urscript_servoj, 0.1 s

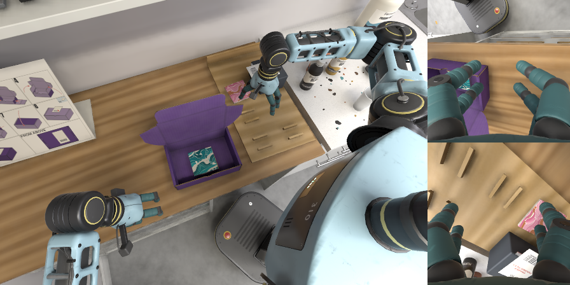R joints 58 74 -63 125 82 -92 43, 374 -280 1010, -4 1 -100, 99 10 -4, 111, tips 19 -63 132, 19 64 132, -19 64 131, -19 -64 132. L joints 67 67 -65 116 98 -92 -75, 397 232 1051, -13 -22 -97, 51 82 -26, 46, tips 18 31 131, 19 -31 131, -19 -31 131, -19 31 131. Torso joints 783. Base. Camera 231 158 1638, 24 -30 -92, -77 -64 1
servoj([1.0060, 1.2920, -1.1017, 2.1867, 1.4392, -1.6108, 0.7548]) # right
rq_move(3) # right
set_thumb([0.019, -0.063, 0.132]) # right
set_index([0.019, 0.064, 0.132]) # right
set_middle([-0.019, 0.064, 0.131]) # right
set_ring([-0.019, -0.064, 0.132]) # right
servoj([1.1659, 1.1764, -1.1342, 2.0177, 1.7081, -1.6140, -1.3038]) # left
rq_move(149) # left
set_thumb([0.018, 0.031, 0.131]) # left
set_index([0.019, -0.031, 0.131]) # left
set_middle([-0.019, -0.031, 0.131]) # left
set_ring([-0.019, 0.031, 0.131]) # left
set_torso([0.783])
set_base([0.000, 0.000, 0.0000])

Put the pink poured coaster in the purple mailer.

servoj([1.0797, 1.1616, -1.1185, 1.8746, 1.3882, -1.6276, 0.9104]) # right
servoj([1.1642, 1.1757, -1.1358, 2.0172, 1.7058, -1.6123, -1.3044]) # left
rq_move(150) # left
set_thumb([0.019, 0.031, 0.131]) # left
set_middle([-0.019, -0.032, 0.131]) # left
set_torso([0.784])
